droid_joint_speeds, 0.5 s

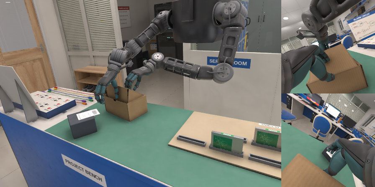R joints 57 14 -60 70 29 -59 41, 701 -25 123, 9 8 -99, 98 18 10, 77, tips 16 2 124, 21 94 125, 4 94 125, -13 95 121. L joints 24 10 -58 104 149 72 -104, 544 -54 130, 51 -17 -85, -86 -17 -48, 50, tips 15 -14 125, 21 -79 126, 4 -79 125, -13 -81 121. Torso joints 382. Base. Camera 1102 745 465, -57 -74 -36, -76 64 -10

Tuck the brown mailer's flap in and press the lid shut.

[0.22, -0.16, 0.08, -0.32, 0.28, -0.23, -0.25, 0.16, -0.002, 0.000, 0.003, 0.000, 0.000, 0.000, 0.000, 0.000, 0.000, 0.000, 0.000, 0.000, 0.02, -0.02, 0.05, -0.04, 0.13, 0.01, -0.05, 0.46, 0.000, 0.000, 0.000, 0.000, 0.000, 0.000, -0.002, -0.002, 0.000, 0.000, 0.003, 0.000, 0.000, 0.000, 0.000, 0.000]
